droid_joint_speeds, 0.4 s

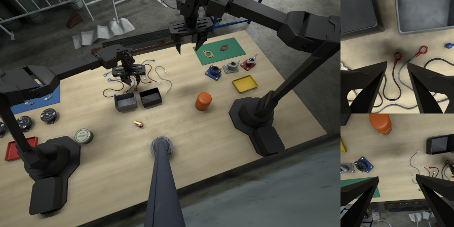R joints 48 6 81 -3 93 46, 329 -188 236, 4 -3 -100, -2 100 -3, 66. L joints 53 32 76 0 72 45, 358 76 49, 0 0 -100, 15 99 0, 36. Camera -103 -13 644, 38 -9 -92, -23 -97 0

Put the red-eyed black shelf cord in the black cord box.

[0.00, 0.00, 0.00, 0.00, 0.00, 0.00, 0.00, 0.01, 0.11, 0.13, 0.00, -0.24, -0.01, 0.45]
